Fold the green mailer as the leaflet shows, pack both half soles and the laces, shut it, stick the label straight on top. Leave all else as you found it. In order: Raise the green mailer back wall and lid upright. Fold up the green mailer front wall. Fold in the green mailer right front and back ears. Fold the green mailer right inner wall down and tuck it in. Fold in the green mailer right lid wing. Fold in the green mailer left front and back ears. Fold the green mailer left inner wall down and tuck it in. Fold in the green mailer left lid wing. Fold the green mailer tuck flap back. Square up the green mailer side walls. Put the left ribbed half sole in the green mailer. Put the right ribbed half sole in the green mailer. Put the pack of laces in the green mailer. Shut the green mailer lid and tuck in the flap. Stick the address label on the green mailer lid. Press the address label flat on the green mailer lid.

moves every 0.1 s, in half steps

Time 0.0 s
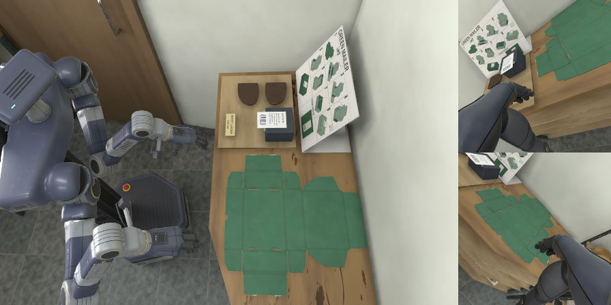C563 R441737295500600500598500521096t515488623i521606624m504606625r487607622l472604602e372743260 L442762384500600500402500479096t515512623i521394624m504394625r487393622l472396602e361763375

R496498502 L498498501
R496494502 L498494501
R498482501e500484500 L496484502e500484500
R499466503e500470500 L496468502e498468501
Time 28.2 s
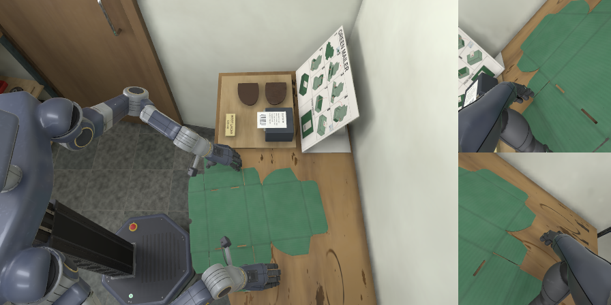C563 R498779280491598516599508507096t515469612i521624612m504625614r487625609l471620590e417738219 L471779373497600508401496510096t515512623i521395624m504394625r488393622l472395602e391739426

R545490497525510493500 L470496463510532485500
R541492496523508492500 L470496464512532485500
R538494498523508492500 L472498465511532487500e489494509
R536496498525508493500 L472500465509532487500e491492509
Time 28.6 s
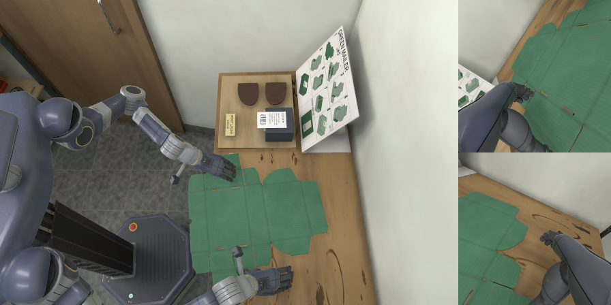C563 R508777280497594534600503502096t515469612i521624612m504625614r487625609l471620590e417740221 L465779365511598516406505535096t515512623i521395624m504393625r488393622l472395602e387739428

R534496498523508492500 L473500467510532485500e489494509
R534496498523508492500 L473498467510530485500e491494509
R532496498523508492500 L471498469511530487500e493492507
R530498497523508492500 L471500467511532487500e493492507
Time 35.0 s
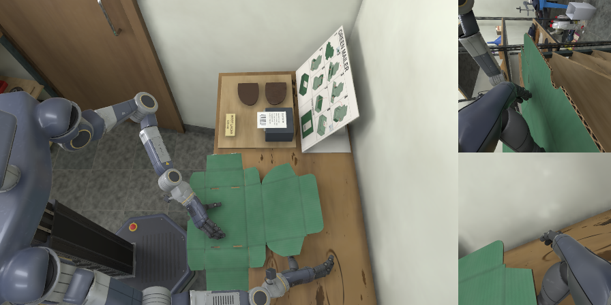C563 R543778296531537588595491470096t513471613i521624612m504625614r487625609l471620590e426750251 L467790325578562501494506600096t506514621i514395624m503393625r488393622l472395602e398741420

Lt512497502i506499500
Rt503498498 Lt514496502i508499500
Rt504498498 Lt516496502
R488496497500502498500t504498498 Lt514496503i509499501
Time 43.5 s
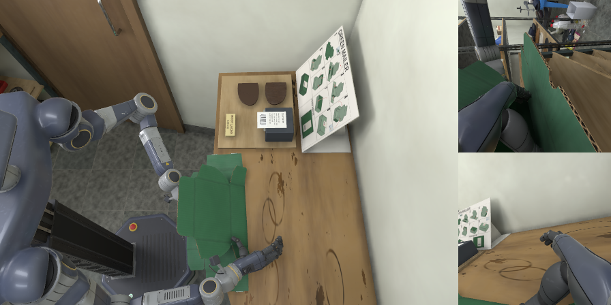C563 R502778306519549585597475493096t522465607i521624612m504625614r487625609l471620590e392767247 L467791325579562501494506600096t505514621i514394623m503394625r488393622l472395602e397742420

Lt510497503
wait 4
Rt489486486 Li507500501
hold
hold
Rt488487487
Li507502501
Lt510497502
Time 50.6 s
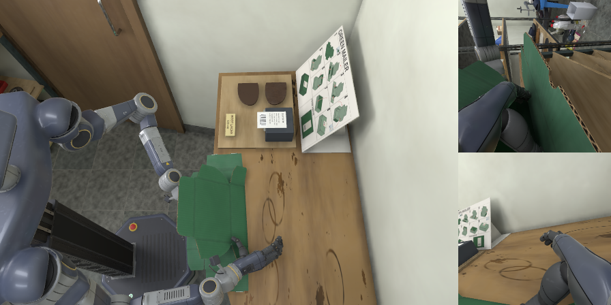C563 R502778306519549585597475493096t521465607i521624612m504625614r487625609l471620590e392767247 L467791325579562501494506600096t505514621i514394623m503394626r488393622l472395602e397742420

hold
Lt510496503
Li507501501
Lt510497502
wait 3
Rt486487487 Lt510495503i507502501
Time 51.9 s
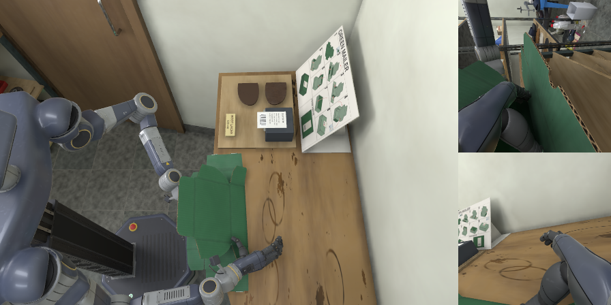C563 R502778306519549585597475493096t521465608i521624612m504625614r487625609l471620590e392767247 L467791325579562501494506600096t505514621i514394623m503394626r488393622l472395602e397742420

Lt510497502i507501501
hold
hold
hold
Rt485487487 Lt510498503
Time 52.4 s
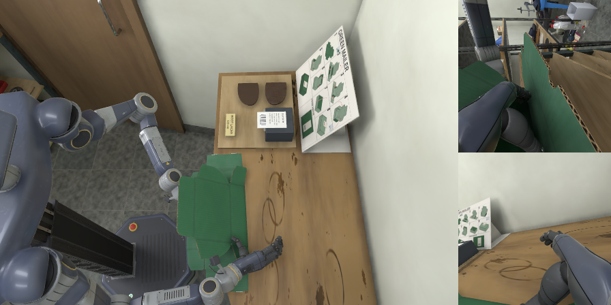C563 R502778306519549585597475493096t521465607i521624612m504625614r487625609l471620590e392767247 L467791325579562500495506600096t505513621i514394623m503394626r488393622l472395602e397742420

hold
hold
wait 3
Lt510496503
hold
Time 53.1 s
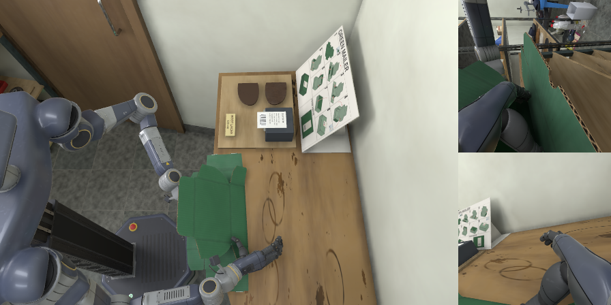C563 R502778306519549585597475493096t520465608i521624612m504625614r487625609l471620590e392767247 L467791325579562500495506600096t505514621i514394623m503394626r488393622l472395602e397742420

hold
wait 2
Lt510497502
hold
Lt510498502
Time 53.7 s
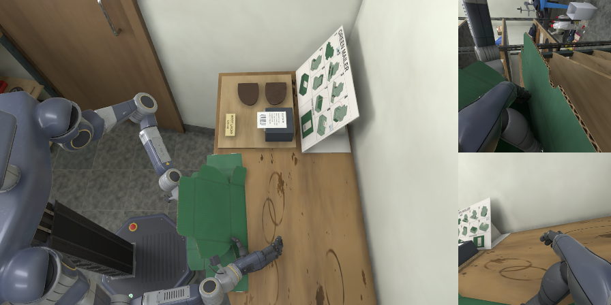C563 R502778306519549585597476493096t520465608i521624612m504625614r487625609l471620590e392767247 L467791325579562500495506600096t505513621i514394623m503394626r488393622l472395602e397742420

R493512509501498492500t485487487
R503496510509498495500
R519478506516500498500t485487487
R543472497518502500500t488488488
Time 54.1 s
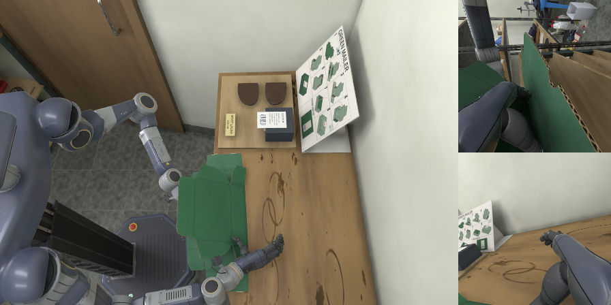C563 R503775308517544588597478493096t513463605i521624612m504625614r487625609l471620590e394767247 L467791325579562500494506600096t505513621i514393623m503394626r488393622l472395602e398742420

R562474489518502502500e556476484
R566484481520502502500e557476490
R559490472516502502500t496497499i500497503m500497502r500497502l500499501
R538484464504504496500t506502504
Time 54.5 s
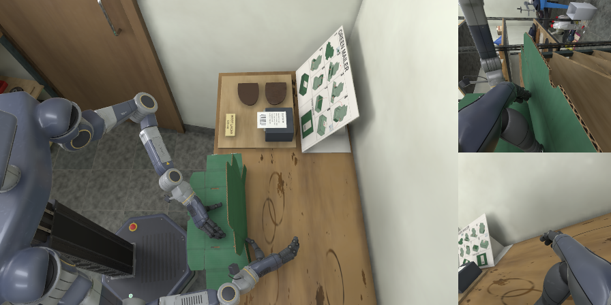C563 R516771305516532593598483489096t506464606i521623613m504624614r487624610l471619590e406762244 L467791325578562500494506600096t505513621i514393623m503394626r488393622l472395602e398741420

R519480458489506493500t508509508i500496503m500496503r500496504l500497503
R509480455477508489500t505507506i500499500m500499500
R505480458469510487500t502508505i500494503m500496502r500496503l500498502
R504482462467510486500t501503502i500497502m500497502
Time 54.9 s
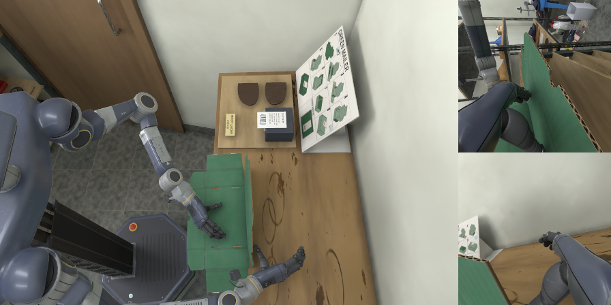C563 R519767295524545586596474487096t514471613i521619615m504620616r488620614l471616594e406760240 L467791325578562500495506600096t505513621i514393623m503394626r488393622l472395602e398741420

R502484466467508486500t501505504i500497503m500496504r500495503l500497503
R499486468467504486500t500505504i500498502m500496503r500497502e495488473 L504520504
R497486470467500486500i500496503m500495503r500495503l500496503 L504516504
R489486471467494488500t500504502i500497501m500498501r500497502 L504510504
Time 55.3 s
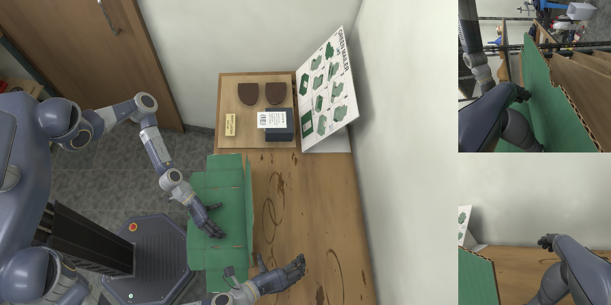C563 R519764287533562572592461492096t515477618i521615619m504615621r488615617l471612597e404758234 L467790325578562500494506600096t506513621i515393623m503394626r488393622l472395602e398741420

R479486476465490490500t500507502i500493503m500496502r500496503l500496503 L504502504
R468484476467488490500t500502501i500496502m500496502r500497502 L502494504
R458486479469486491500t500502501m500495503r500495503l500495503 L500486504
R449488484469484491500t500501501i500499502m500496503 L498480504t504498502
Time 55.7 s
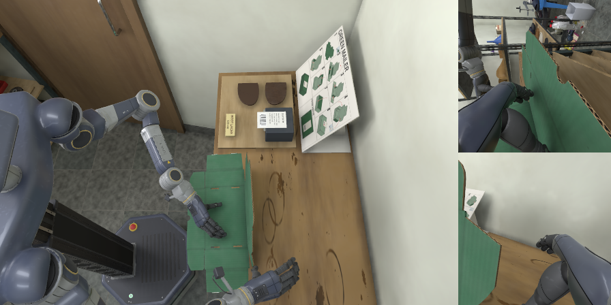C563 R513761281533576556588454511096t515482620i521610621m504610623r488610620l471607600e401757230 L468788325577563502494505600096t513512623i520395624m504394626r488393622l472395602e400738421

R437490489469484491500t500504502i500498502m500496502r500494502l500496503e466504484 L498478502t502494502i501503501m500503500r500502500l500501501
R418496495473488491500t500504503i500495503m500495501e444516498 L501482506499498506500t501490503i500504501m500504500
R405504502477490491500t500504503i500493503m500495501r500495500e425530520 L505488513499496512500t500498501i500499500m500501500
R398510509481492492500t500504502i500494502m500496500l501497502e417538543 L510492519498494518500t500504499i500496499
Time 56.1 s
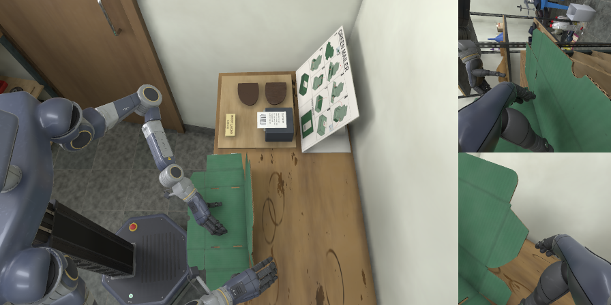C563 R496761279534584542582452529096t515486622i521605624m504604625r488604622l471604603e388761231 L469785327574567503492505600090t515505625i521402626m504397626r488395622l472397603e404732423

R402512511487492495500t500506502i500495501m500495500r500496500l501497502 L514494522498492520500t500503499i500496499r500503500l500502501
R430508511492494499500t500506502m500501500l501497502 L512496517498494516500t500496501i500499500m500501500
R459506508496496500500t500510502i500496501m500499500l500498501 L507498511499496510500t500499500i500501500m500502499l500501500
R469508505498498500500t500503501i501499500m500498500 L505498507499498508500t500496501i500501500m500501500l500501500
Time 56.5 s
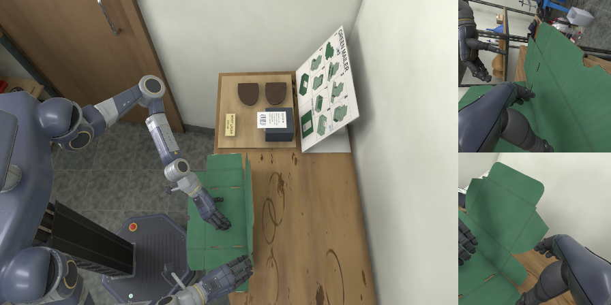C563 R480763281536586537580451536092t515494625i520599626m504602625r488600622l472600605e374768243 L471784330566575505487505599093t515506625i521398626m504397625r488398622l472399604e410722424

R470508503498498502500t500505501i500497500 L505498507497498508500t500502500m500501500
R470506503498498502500t500512502i500493501m500495500 L503498508497498508500
R470506503496498500500t500502500i500501500m500499500e487512585 L501498508499498506500
R469504505t500494498i500502499m500499500l500502499e504510643 L503498508499498506500
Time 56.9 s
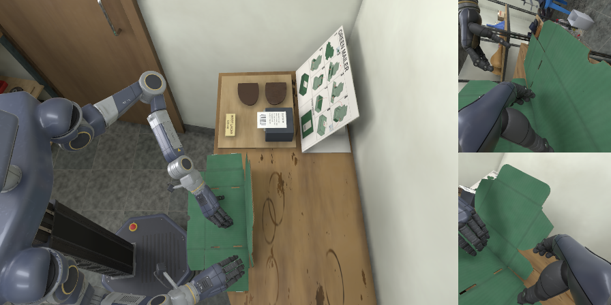C563 R474764281536586536579452538078t515503626i521595627m504597625r488600622l472600605e370771259 L472784332561579505485505599094t515508624i521399625m504398625r488398622l472399604e413716424

R465502508496498498500t500492498i500503499m500499500r500498500l500499501e521492679 L505500511499498510500
R455506511494498497500t500502500i500498500m500498500e512472662 L508498515498496514500
R442514514494496499500t500502500i500499500m500499500e491464622 L510498515498494516500
R437516509494496499500i500498500m500498500r500498500l500498501e480464590 L510496515498494516500t500498500i500503500m500503500r500503500l500496499
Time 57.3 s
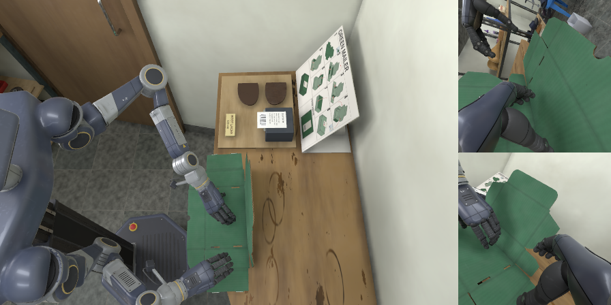C563 R465766283538586533577451540082t515499625i521596626m504596625r488598622l472597606e372766294 L474784335553585505482505598094t515508624i521399625m504398625r488398622l472399604e417706423

R424520514494498497500t500501500r500497500e464450593 L512496519498494520500t500496501i500503501m500501500l500502502
R409528520492498495500t500500499i500499500m500498500r500498500l500498501e449430601 L516498524497492526500t500499500i500502500m500502500r500502500l500497499
R415534527490496495500t500502500i500499500r500496500l500498501e444424590 L514498524497492524500t500498500i500503500m500504500r500503500l500504502
R432538533490498495500t500512501i500494501m500496500r500495500l500496502e446424569 L516494520498494518500
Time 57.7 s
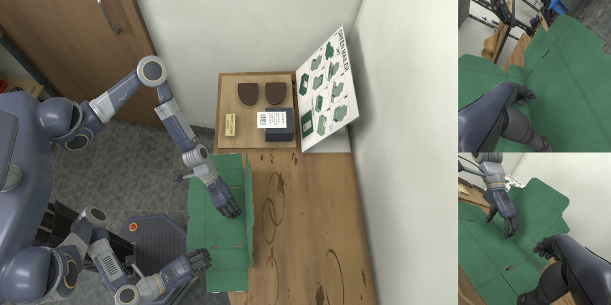C563 R448771287541586529575450544080t515499624i521595626m504594625r488595622l472595607e362751316 L476784340537593506476503597088t515505625i521403626m504401625r488401622l472398604e425684412

R455544539493504493500t500504500i500496500m500496500e450422557 L511496509499496510500
R475548546497510492500t500502499m500495500r500496500l500496501e456420550 L504500500l500502501
R485558561501518488500t500499499i500499499e453416539 L498510502t500499500
R488566573505524489500t500501500i500501500m500499500r500495500l500496501 L498516502t500502500i500503500m500502500
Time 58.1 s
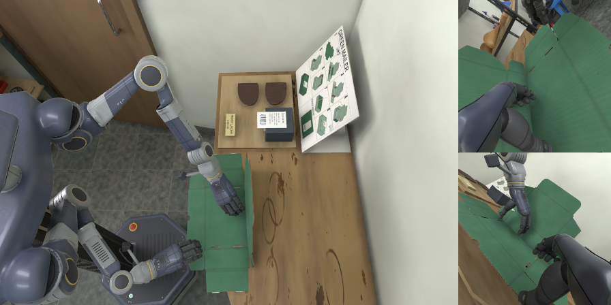C563 R442782298550583524574445539070t515504624i521590626m504589625r488590622l472590608e351733327 L478784341533594506474503597084t515503625i521404626m504404625r488403622l472402606e428676404

R486564571507524491500t501512500i500494500m500496500 L496520500i500499500m500500499l500494497
R491554559505522490500t500501500i501500500m499500500 L496520498t500495501i500501500m500501500l501500500
R502536538503516494500t500511500i500494500m500497500 L498520498t500486501i500504501m500502500l500502501
R514518520502508498500t500497500i500498500e506498503 L498522498t501482501i500507501m500504500
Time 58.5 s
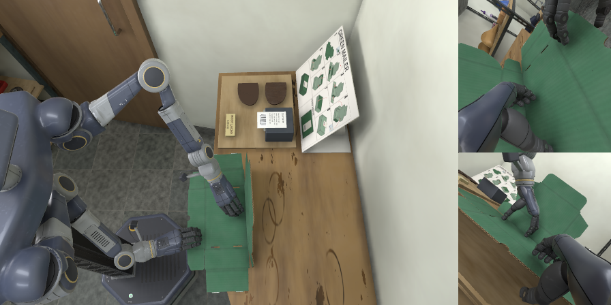C563 R441793311559579518575439524062t515511625i521587626m504587625r488586622l472588609e348722331 L478788341533594506474503597085t514505625i520405626m504405625r488403622l473401605e428681406

R529506507e499518492 L500530500t501483502m500503500
R540502500500502500500m500499500e494528485 L502534500t503486501m500501500
R530502497e493520489 L502536502t504489501i502504500m500499500
Lt504491501i502503500m500498500
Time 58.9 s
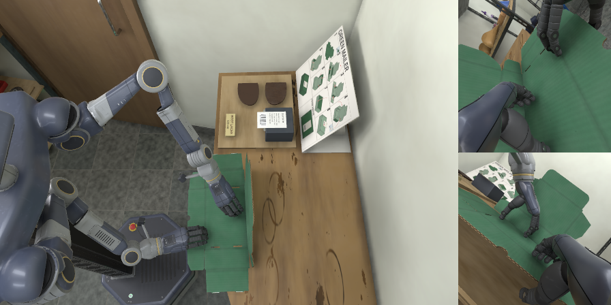C563 R447794312559579517575438522062t515509625i521585626m504586625r488586622l472588609e348727329 L477788341534594505474504596082t510504624i518406626m504408625r488403622l472403606e428683407

Lt505492501i503501500m500498500
L504534504t505493501m500498500
Lt505494501i503499500
hold
R506502499 Lt505495501m500499500
R510504499 Li503498501
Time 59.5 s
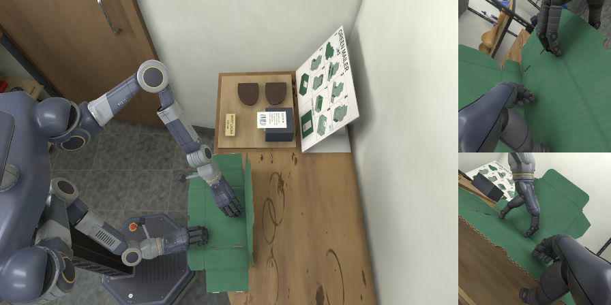C563 R447794312559579518575438522062t515508625i521585626m504585625r488586622l472588609e348727329 L477788341534594505474504596085t510505623i518406625m504405625r488403622l472403606e428684407

R512504497 Lt505496501
Lm500499500
hold
R504502498
hold
Lt505497501
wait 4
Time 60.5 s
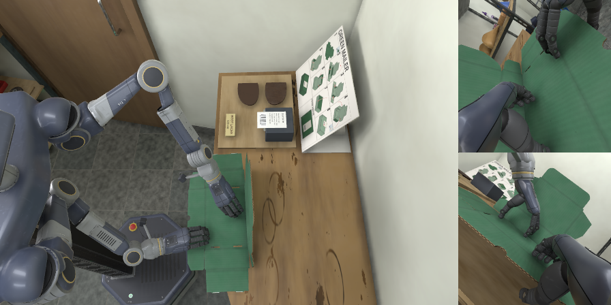C563 R448794312559579518575438522062t515508625i521585626m504585625r488586622l472588609e348727329 L477788341534594505474504597085t510505623i518407626m504404625r488403622l472403606e428684407

R512478499499498508500
R520454500496498518500
R526456501493500523500e502470514
R534466502493500527500t499501500i500497500m500497500r500497500l500497500e504492504
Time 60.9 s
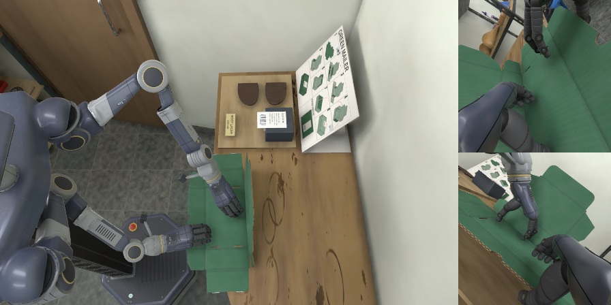C563 R450788312550585516581448525066t516504624i521585626m504585625r488586622l472588609e348723331 L477788341534594505474504597085t510505623i517407626m504404625r488403622l472403606e428684407

R532468501493500529500t500510500m500498500r500494500l500495500e502504500
R524466501491502527500t501521500i500493500m500496500e504504498
R526458497495502513500t501529498i500490499m500495499e497518492
R530452497500502498500t501526497i500490499m500495499e495524487
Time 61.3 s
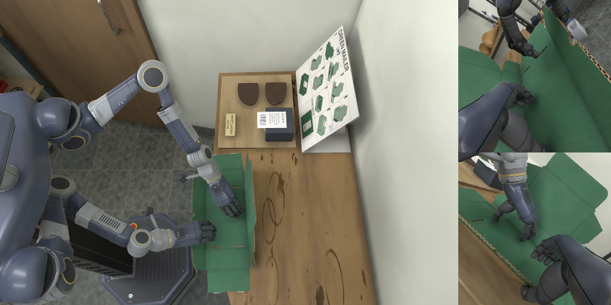C563 R455780312535593511589463527048t516516624i521578625m504581625r488580622l472583609e348726330 L477788341534594505474504596085t510505623i517406626m504404625r488403622l472403606e428684407

R538464500503500492500t501518497e511526491
R548480503t500512498i500499500m500499500e530528497
R554496506500500502500t499495501i500504501m500498501r499497500l500496500e544530501
R554506506499500506500t498493501e548528501
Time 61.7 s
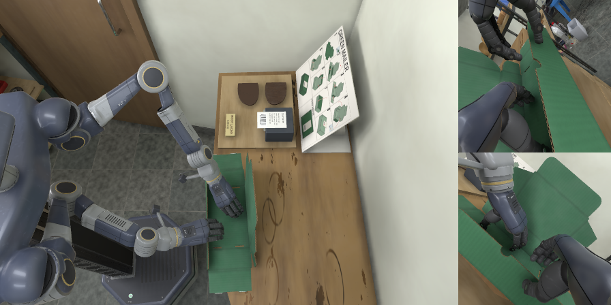C563 R463775313537592511588461527040t516520624i521573625m504578625r488579622l472582609e353731329 L478788341534594506473504596085t510505623i517406626m504404625r488403622l472403606e428684407

R538506502t498494500e532518499
R518506500r500499500e512508497
R508506499500500500500t498502500e502506498
Rt498504500
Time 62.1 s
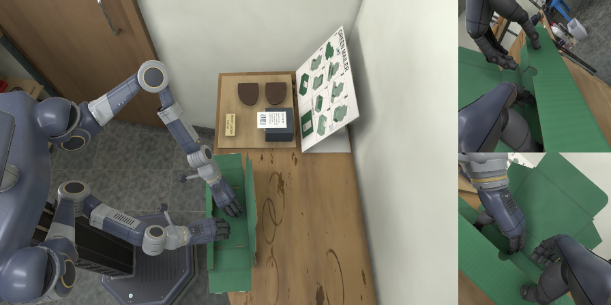C563 R467775313536593511589463526049t516513625i521576626m504576625r487577622l472579609e358733329 L478788341534594506473504596085t510505623i517406626m504404625r488403622l472403606e428684407

Rt498505500
hold
Rt497506499e488530477
Rt497506499e479558453
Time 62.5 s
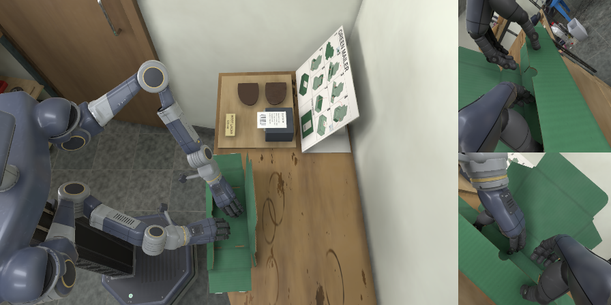C563 R467775313536593511589463526047t516514625i521576626m504576625r487577622l472579609e357736327 L478788341534594506473504596085t510505623i517406626m504404625r488403622l472403606e428684407

Rt497507499e480568443
Re485566438
Rt497507500e489564432
Re494562427
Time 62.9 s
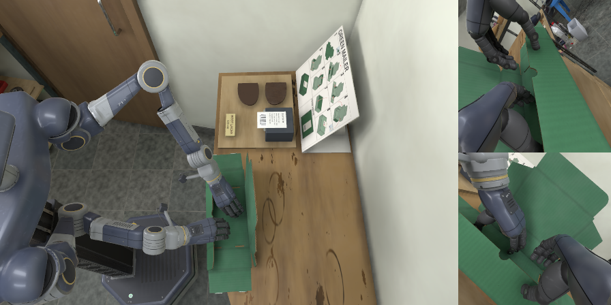C563 R467775313536593511589463526046t515515624i521576626m504576625r487577622l472579609e353749314 L478788341534594506473504596085t510505623i517406626m504404625r488403622l472403606e428684407

Rt497508499e498558425
Re504552422
Rt498508499e509550418
Re515546417
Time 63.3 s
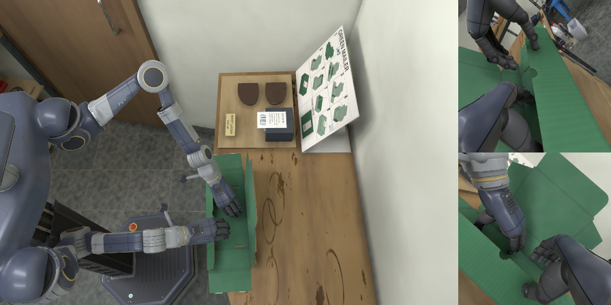C563 R467775313536593511589463526045t514516624i521576626m504576625r487577622l472579609e353761298 L478788341534594506474504596085t510505623i517406626m504404625r488403622l472403606e428684407

Rt498508499e519540416
Re523534416
Re527528418
Rt499507499e522518442
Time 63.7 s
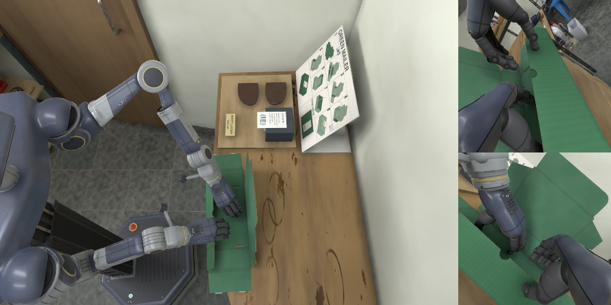C563 R467775313536593511589463526044t514517624i521576626m504576625r487577622l472579609e358768280 L478788341534594506473504596085t510505623i517406626m504404625r488403622l472403606e428684407

Rt499507499
hold
hold
R516512498498498502500t500505500i500498500m500499500r500494500l500495500
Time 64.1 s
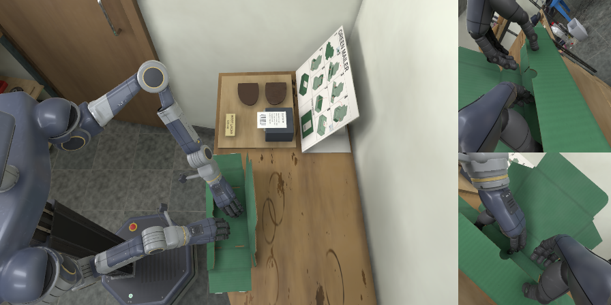C563 R467775313536593511589463526044t514518624i521576626m504576625r487577622l472579609e359769277 L478788341534594506474504596085t510505623i517406626m504404625r488403622l472403606e428684407

R524520499t501507499i500496499m500498499r500493500l500493500
R528526499500498504500t501508499i500495499
R530526499500498504500t500501500i500501500m500499500r500503500l500503500
R530528501498498502500i500502500
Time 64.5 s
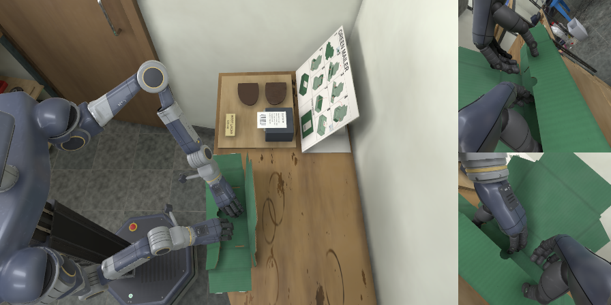C563 R471778314534593511589464528042t515516624i521572625m504575625r487571622l472573609e367771269 L478788341534594506473504596085t510505623i517406626m504404625r488403622l472403606e428684407

R530534499498498502500t500504500
R528536497t500506500
Rt500508500
hold
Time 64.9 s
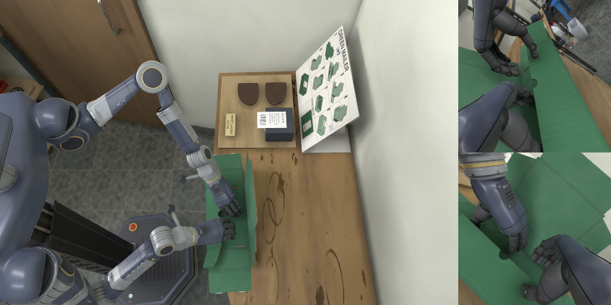C563 R472779314532594511590466529044t516515624i521574625m504575625r487575622l472577609e376771257 L477788341535594506473504596085t510504623i516406625m504404625r488403622l472403606e428684407

Rt499509500
hold
Rt498510500
hold
Rt498510500
Rt498511500
hold
Rt498512499
Rt498512499
hold
Rt498513499
hold
hold
Rt498514498
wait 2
Rt498515498
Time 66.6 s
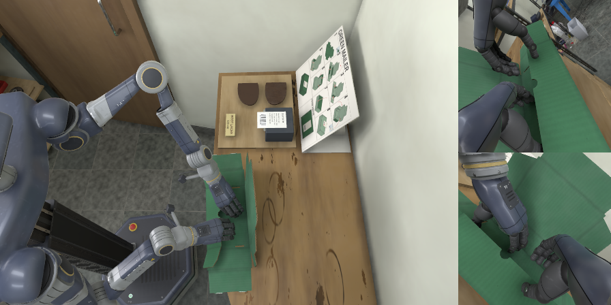C563 R471779314532594511590467529042t515518625i521574625m504575625r487575622l472577609e376771257 L477788341535594506473504596085t510504623i516405625m504404625r488403622l472403606e428684407

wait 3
Rt498516497
hold
hold
Rt499513498
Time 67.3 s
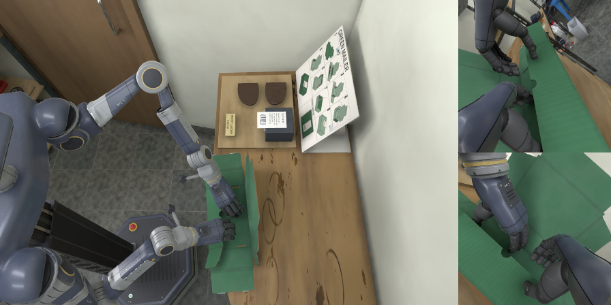C563 R471779314532594510590467529039t514521624i521574625m504575625r487575622l472577609e376771257 L478788341535594506473503596086t509505623i516404625m504404625r488403622l472403606e428684407

hold
Rt500513499
Rt500512499
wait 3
Rt501512499
hold
Rt501511499
hold
Rt501511499
hold
hold
Rt501510499
hold
R522524500
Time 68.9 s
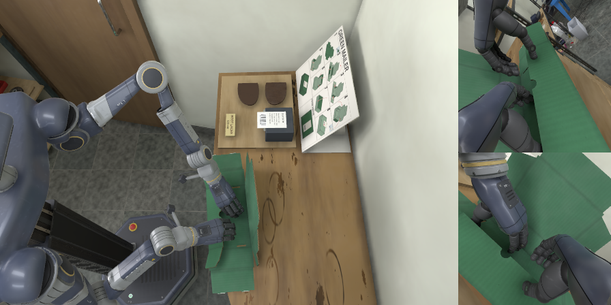C563 R472779313532594510590466529039t515520624i521574625m504575625r487575622l472577609e376771258 L478788341535594506473503596086t509505623i516404625m504404625r488403622l472403606e428684407

R514514500500498496500
R508498499503498492500t501509499i500501500
R498484500503500488500t500505499i500502500m500502500r500502500l500502500
R482480498504500486500t500504499
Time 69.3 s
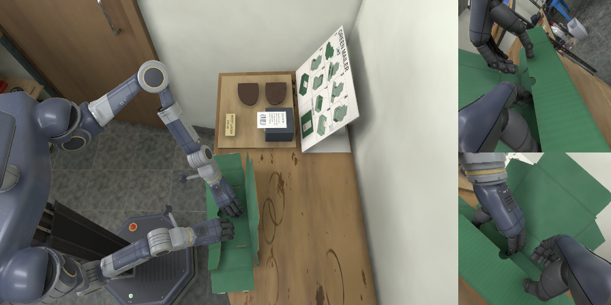C563 R470776313537592512588461529036t516525624i521575625m504576625r487576622l472578609e364770274 L478788341534594506473504596086t510505623i516405625m504404625r488403622l472403606e428684407

R480488496503500490500t500501499
R490498497t500499500e478494502
Rt500497500e503504476
R500504500500500498500t499492500i500503500m500503500r500503500l500503500e498502482
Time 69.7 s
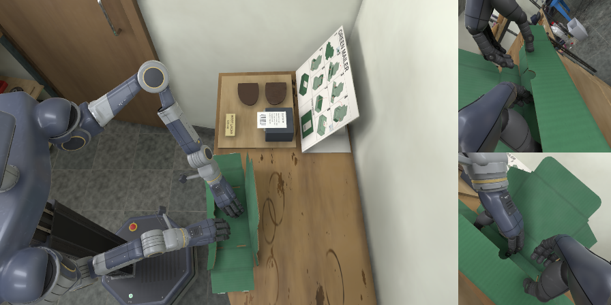C563 R468775313540591513586458528038t516524624i521576625m504577625r487577622l472579609e357769277 L478788341534594506473503596086t510505623i516405625m504404625r488403622l472403606e428684407

R480502498500500496500t499491500e456484515
R460500494503500494500t499491500
R458500493503500494500t500493501
R502502500500500500500t500497501 L502502500500500500500
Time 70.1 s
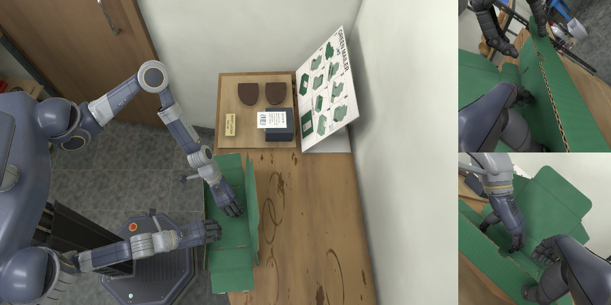C563 R460774312544589514584454527051t515513624i521579625m504579625r487580622l472582609e344763281 L478788341534594507473503596085t510504623i517404625m504404625r488403622l472403606e428684407

Rt500500501
Rt500502500
Rt500502500
R496498500
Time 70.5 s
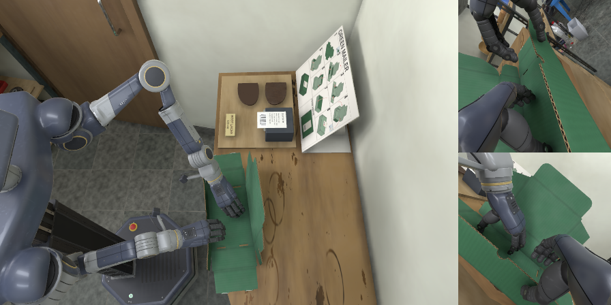C563 R463774312543589514585455527051t515513625i521579625m504579625r487580622l472582609e348765280 L478788341534594506473503596086t514505624i520404626m504404625r488403622l472403606e428683408

Rt500502500
Rt500501500
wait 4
R500508478497502508500t500498499i500503500m500502500r500502500l501503500 L498508500
R503516456492504515500t500496499i500505500m500504500r500505500l501505500 L498512500
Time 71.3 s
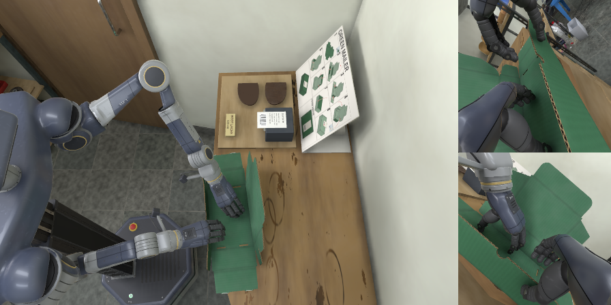C563 R463775310541591513586457527051t515514624i521579625m504580625r487580622l472583609e349765280 L478788341534594506473503596086t513505624i520404626m504404625r488403622l472403606e428684408

R505520440492506519500t500494500i500506500m500506500r500506500l500505500 L498516500
R505524434494508521500t500497500i500503500m500504500r500503500l500502500 L498520502
R507522434496508520500t500494500i500506500m500506500r500506500l500504499 L500524502
R506520442496508516500t500497500i500503500m500503500r500503500l500503500 L500528502
